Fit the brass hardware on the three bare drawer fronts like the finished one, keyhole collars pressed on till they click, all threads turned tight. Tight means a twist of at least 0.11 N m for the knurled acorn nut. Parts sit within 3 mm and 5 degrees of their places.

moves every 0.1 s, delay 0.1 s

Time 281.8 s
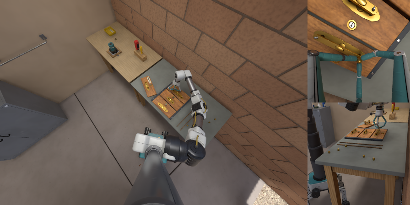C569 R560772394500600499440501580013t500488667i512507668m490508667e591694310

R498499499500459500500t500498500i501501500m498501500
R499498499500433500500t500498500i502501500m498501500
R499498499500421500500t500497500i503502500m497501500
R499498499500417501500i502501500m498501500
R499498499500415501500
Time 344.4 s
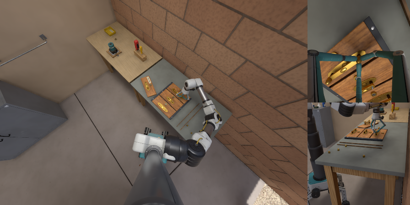C569 R581772371500600499454499411011t500489666i511505667m490507667e615697288

R499498500500539500500
R499498500500540500500
R499498500500540500500e495509497
R499498500500540499500
R499498500500540499500i479492486
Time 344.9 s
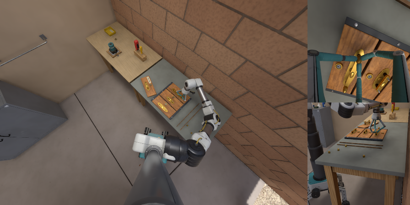C569 R581772371499600499413499450011t500489666i511505667m490507667e613700288

R499498499500540499500
R499498499500538499500
R499498499500532500500
R499498500500525500500i478494486m516485488
R499498499500519500500
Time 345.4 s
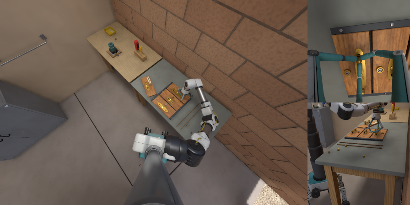C569 R581772371499600500400499494011t500489666i512504667m491508667e612703287

R499498499500515499500i477496486
R499498499500514499500
R499499499500499500500
hold
Rt500512494i476497486m515484488
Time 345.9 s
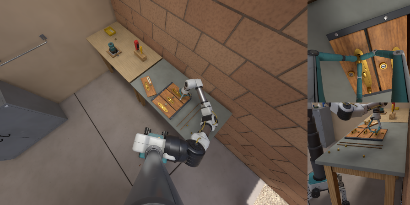C569 R581772371499600500400499503011t500489666i512504667m490508667e612703287

hold
hold
Rt500510495i480496488m514488490
Rt500504498i491499496m506494496
Rt500499500i500500501m500500501
Rt500499500i501500500m499500500
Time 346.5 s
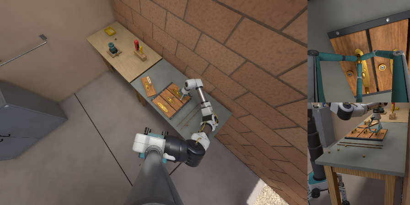C569 R582772371499600500400499501011t500489666i511505667m490508667e612703287

Rt500498500i502501500m498501500
Rt500498500m498501500
Rt500497500i503502500m497501500
Ri502501500m498501500
Rt500498500i501502500m498500500
Rm499499500
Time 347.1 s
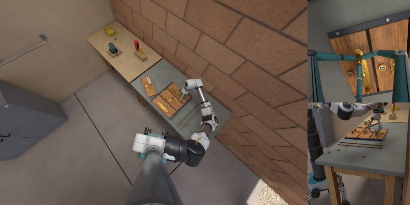C569 R582772371499600499400499501021t500483667i515508668m486510667e612703287

Rt500499501
Ri500501500
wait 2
R499490499t500497500i503502500m497501500
R501483497500498500500
R509475489500492500500
R519474477500485500500t500499500
R534478462500477500500
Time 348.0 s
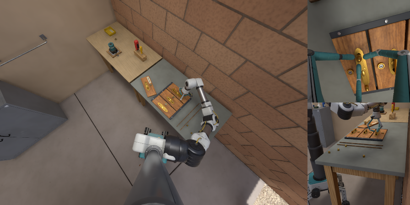C569 R583768370499600500400499497028t500480668i518510668m483510667e615701285

R546484449500471500500
R554491440500467500500
R558496437500466500500
R558501435500465500500
R558503435500465500500
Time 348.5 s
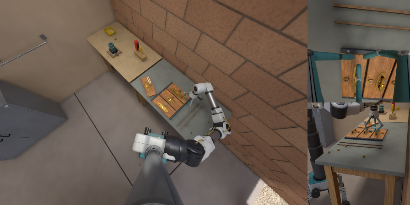C569 R601763351499600500408500460028t500479668i518510668m483510667e632693264

R558505436500465499500
R558507436500465499500
R558509436500465500500
R558511436500465500500
R558512436500464500500
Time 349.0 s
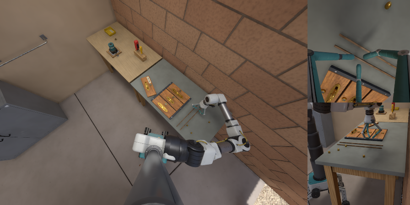C569 R623767327500600500436500424028t500479668i518510668m483510667e643678239

R557514438500465499500
R552514443500468499500
R546514450500472499500
R536513461500477500500
R527512470500482500500
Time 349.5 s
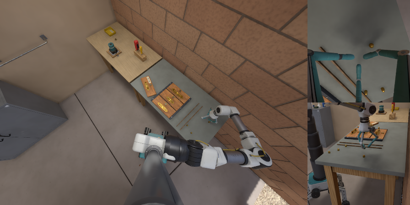C569 R644772306500600500473500404028t500479668i518510668m483510667e646660225

R517510480500488500500
R510507488500492500500
hold
R501502497
hold
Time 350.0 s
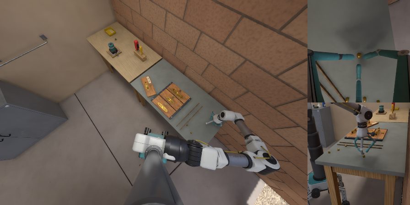C569 R650776300500600500487500401028t500479668i518510668m483510667e646657223

hold
hold
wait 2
R498503500
R498507500
R498512500
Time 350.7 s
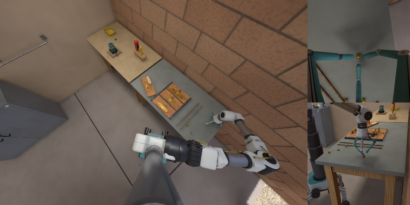C569 R650777300500600500487500401028t500479668i518510668m483510667e646658224

R499514500500500499500
R499513500
R499511500
R499508499
hold
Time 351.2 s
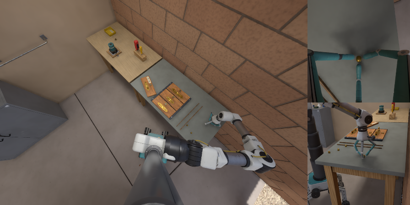C569 R650782300501600500487500401028t500479668i518510668m483510667e645661224

R499502499
hold
hold
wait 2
Rt500505500i495497500m504498500
hold
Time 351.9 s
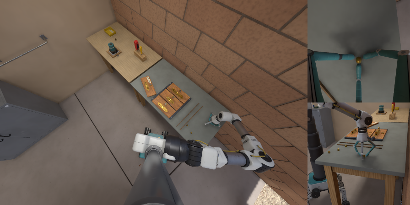C569 R650783300501600500487500401028t500480668i518510668m483510667e645662225

Rt500505500i495497500m504498500
Rt500505500i495497500m504497500
Rt500505500i495497500m504497500
Rt500502500i499500499m504497500
Rt500502498i497498497m502499498
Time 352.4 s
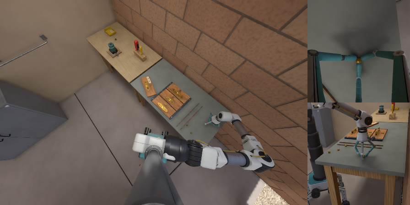C569 R650783300501600500487500401013t500487668i511506669m488507668e645662225

Rt500504496i494497495m505497496
Rt500505497i494496497
Rt500504498i495497498
hold
hold
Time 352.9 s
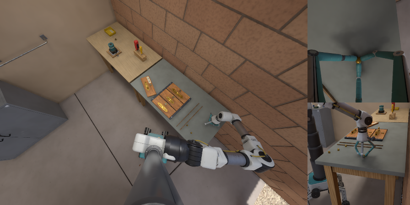C569 R650783300501600500487500401012t500488667i510506667m489506667e645662225

R494494503500494500500
R487490507500487500500
R476486514500476500500
R464484521500466500500
R451483530500455500500
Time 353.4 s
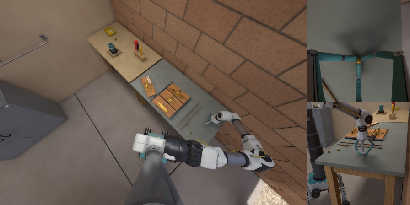C569 R646781302501600500502500400012t500488667i510506667m489506667e645663225

R440483537500445500500
R433484542499438500500
R430484544499435500500
R428485545500434500500t500505498i495496497m506497497
R428486545500434500500t500505497i494495496
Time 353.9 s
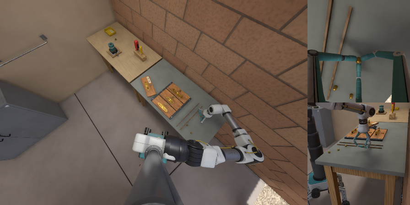C569 R624776316500600500569499427012t500488667i510506667m489506667e643677236

R427487545500433500500t500506497m507496496
R427488545500433500500
R427488546500433500500
R427489546500433500500
R428490545500433500500
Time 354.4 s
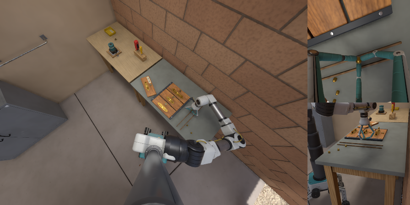C569 R597771333500600500600500506011t500488667i510506667m489507667e635691257

R427490545500433500500
R428491545500433500500
R427491545500433500500
R428493545500433500500
R428493544501434500500
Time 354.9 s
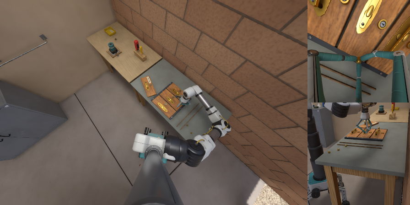C569 R570769350500600499559500581011t500488667i510506667m489507667e621695282

R434495541501440500500
R441496536501447500500
R453498528500457500500
R464500521500466500500
R476501514500477500500
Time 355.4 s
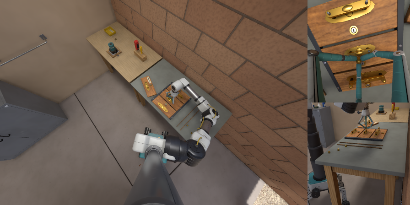C569 R548767364501600500491500600011t500488667i510506667m489507667e607694300

R485502508501485500500
R492501504
hold
hold
hold
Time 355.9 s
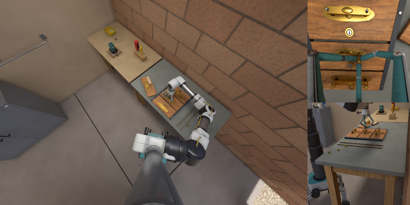C569 R543768367501600500474500596011t500488667i510506667m489507667e604693303

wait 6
R498499499
R498500499499499500500
R497500498499499501500
R498502498
R498504499
R499506499e498507497
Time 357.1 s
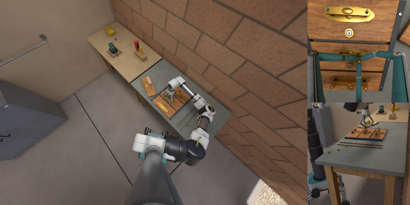C569 R543769367500600499473500596011t500488667i510506667m489507667e604694303

R499507499t500505498i493496497m507495495
R498507499
hold
hold
Rt500505498i495497497m507496496
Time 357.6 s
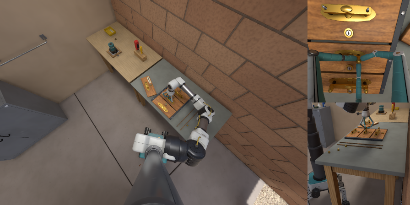C569 R543772367500600499473500596012t500488667i510506667m489506666e603696302

Rt500505497i494496497
R499500499
hold
R499500499500504500500t500507497i493495496m509495495
R499500499500524500500t500510495i489493494m512493493
R499500499500548499500t500510494m513492492
R499500499500567499500i488493493
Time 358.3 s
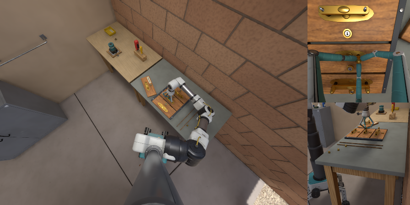C569 R543772367499600500490500600011t500488667i510506667m489507666e603696302

R499500499500578499500e493517493
R499500499500582499500
R499500499500583500500
R499500499500583500500e490520492
R499500499500583500500
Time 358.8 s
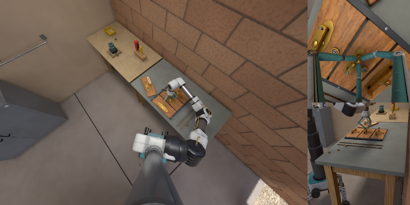C569 R543772367500600500580500559011t500488666i510506667m489507666e600702299

R499500499499583499500
R499500499499584499500e487521491
R499500499499584499500e490515493
R499500498500584499500e493512494
R499500499500583499500e498504497
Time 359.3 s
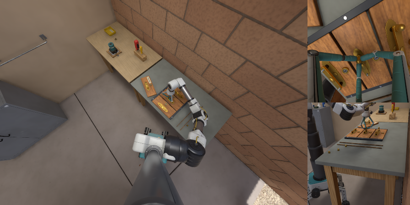C569 R543772367500600499590500456011t500488666i510506667m489507666e596709297

R498500499500583499500e499503498
R498500499500583499500e500501499
R498500499500583499500e501500499
R498500499500583499500e501500499
R498500499500583499500e502498500
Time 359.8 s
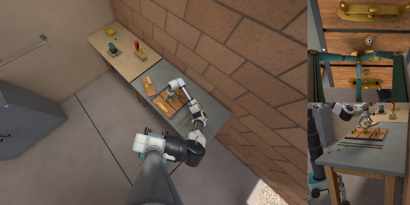C569 R543772367500600499504499400011t500488666i511506667m489507666e595710296

R498500499500583499500e502499500
R498500500500583499500e501500499
R499500500500583499500e501500499
R499500500500583499500e499502498
R499500500500584499500e501500499
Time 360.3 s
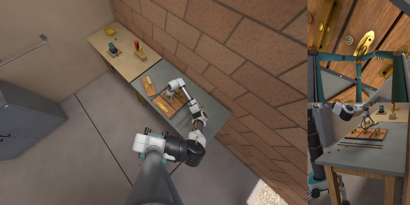C569 R543772367500600499413499450011t500488666i511505667m489507666e595709296

R499500500500584499500
R499500500500583499500
R499500500500580500500t500508496i490496496m509494495
R499500500500561500500t500503499i496498499m503498499
R499500499500536500500t500499500i500500501m500500501
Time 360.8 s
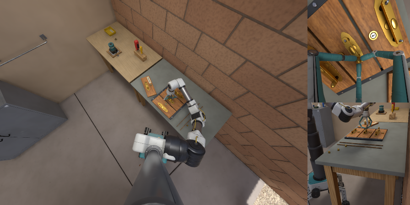C569 R543772368499600500413500550012t500488667i510506667m489507666e593713295

R499500499500495499500t500499500i501500500m499500500
R499500499500459499500t500498500i502501500m498501500
R500500500500433500500t500498499i502501499m498501499
R500499500500421500500t500498500i502501500m498501500
R500498500500417501500t500498500m499500500
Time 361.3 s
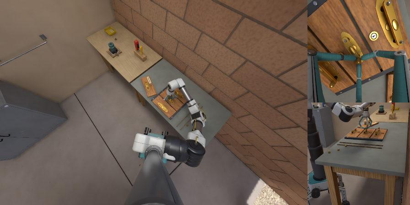C569 R543772367500600499401500510018t500484666i513507667m487508666e595710296

R499498499500415501500t500499500i502501500
R499498499500415501500t500499500i502501500m499500501
R499498499500415501500i501501500
R499498499500415501500
R499498499501414501500t500500501
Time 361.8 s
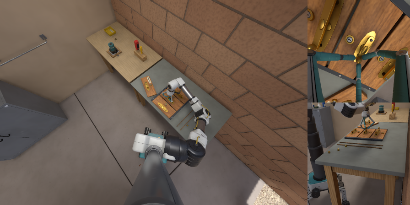C569 R543772367500600499446499416021t500483667i515508667m486508667e600701300

R499498499501414501500
R499498499501414500500
R499498499500414500500m499501501e506485505
R499499499500414500500
R499499500500415501500
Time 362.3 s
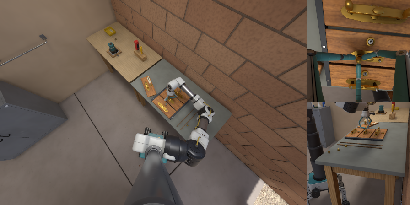C569 R543772367500600500543500410021t500483668i515508667m485509667e603696302

R499499499500415501500
R499498499500415501500
R499498499500414501500
R499498499500414500500
R499498499501414500500
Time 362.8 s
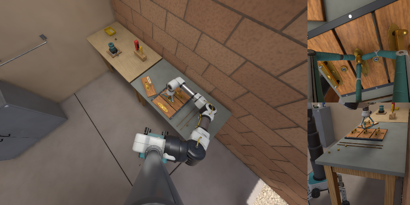C569 R543772367500600499600500499021t500483668i515508667m485509668e604690304

R499498499500414501500
R499498499500414501500
R499498499500414501500
R499499500500414500500
R499498500500415500500
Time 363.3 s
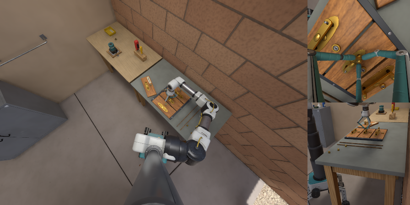C569 R543771367500600500534501594021t500483668i515508667m485509668e606684306

R499499499500419500500t500503500i498499501m503498500e501494502
R499498500500439501500t500505500i496498501m505497500
R499499499t500505500i496498500
Rt500505500i495497500m505497500
R499499499500494500500t500502498i497499498m503499498
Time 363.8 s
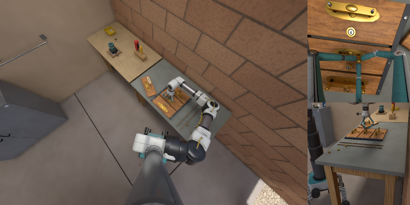C569 R543771367499600499461500592013t500488668i511507668m488506668e606682307

Rt500506496i493496495m508496495
Rt500510493i488493492m512493492
Rt500508495i491494494m510495494
Rt500507496
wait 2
R499498499500525499500
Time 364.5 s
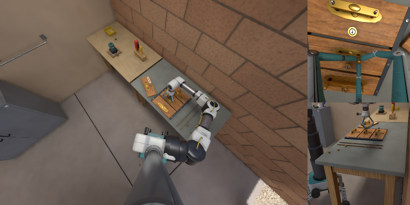C569 R543771367500600499460500591011t500488667i510506667m489506667e606682307

R499498500500549499500
R499498499500570499500
R499498499500579500500
R499498499500582500500t500508495i489495494m511493493
R499498499500584500500t500509495i488494493m512492492
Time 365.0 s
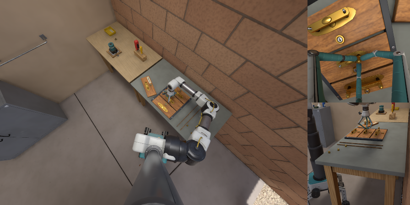C569 R543772367500600499537501593011t500488667i511506667m489507667e606685306

R499498499500584499500t500510494i487493492m513492491
R499498499500584499500
R499498499500584499500
R499498499500584500500
R499498499500584500500
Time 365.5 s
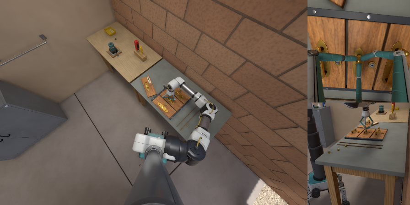C569 R543772367500600499599500510011t500489667i511506667m489506667e605689304

R499498499500584500500
R499498499500584499500e496517493
R498498499500585499500
R498498499500585499500
R498498499500584499500
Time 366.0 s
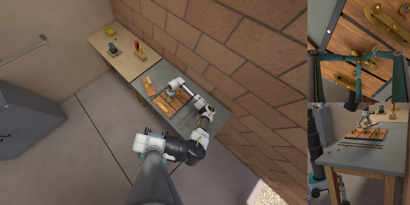C569 R543772367500600499554499416011t500489666i511506667m489507667e603695302

R498498499500584499500
R498498499500584500500
R498498499500584499500
R498498499500584499500i486494493m513491491
R498498499500584499500e490520492
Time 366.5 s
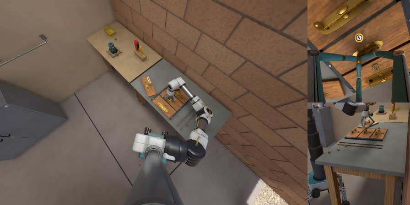C569 R543772367500600499450499413011t500489666i511506667m489506667e601701300

R498498499500584499500
R498499499500584499500
R498499500500584499500
R498499500500585499500
R498499500500581499500t500507496i490495494m511494493
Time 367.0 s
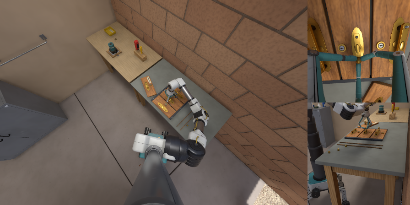C569 R543771367499600499400499505011t500489666i510506667m489506667e596708297

R499499500500562499500t500502499i497498499m504498498
R499498500500536499500t500499500i500500501m500500501
R499499500500495499500t500499500i501501500m499500500
R499499499500459500500t500499500i501501500m498501500e507491504
R499499499500434500500t500498499i502502499m497501499
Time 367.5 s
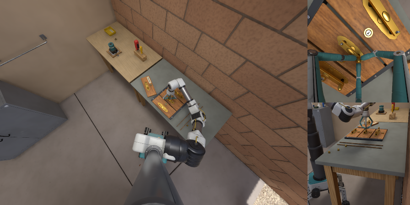C569 R543771367500600500412500548014t500486667i512507668m488506668e594712295

R499499499500421500500t500497499i503502499
R499499500500417500500i502501500m498501500
R500499499500415500500t500499500
R499499499500415501500t500500501i501500500
R500499499500415501500t500500501m500501500
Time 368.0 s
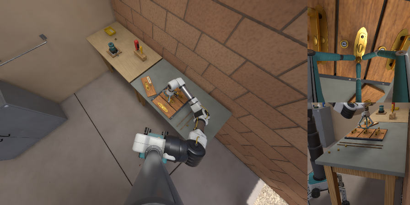C569 R543771367500600500419500441021t500483667i514508667m485508667e599703299

R500499499500415501500
R499499499500414500500
R499498500500414500500e507484505
R499499499500414500500
R499499499500414501500
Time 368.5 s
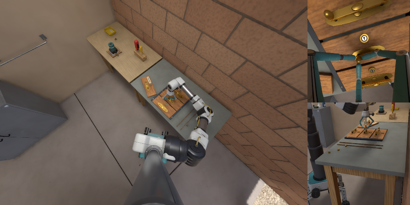C569 R543772367500600499518499402021t500483667i515508667m485509667e602697302

R499499499500414501500
R499499499500414501500
R499498499500415501500
R499498499500415501500
R499498500500415501500
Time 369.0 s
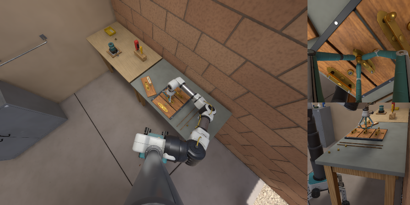C569 R543772367500600499596500473021t500483667i515508667m485509667e604690304

R499499499500414501500
R499499499501414501500
R499499499501414501500
R499499499501414501500
R499499499500414500500
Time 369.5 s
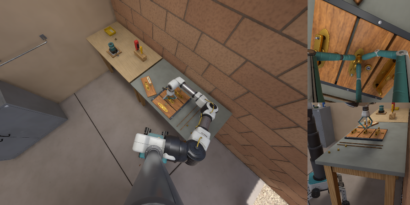C569 R543772367499600500567501575021t500483667i515508667m485509667e606685306

R499499500500414500500
R499499499500414500500e501492503
R499499500500419500500t500502500i498499500m502499500
R499499499500439500500t500505500i496498500m504498500
Rm504498500
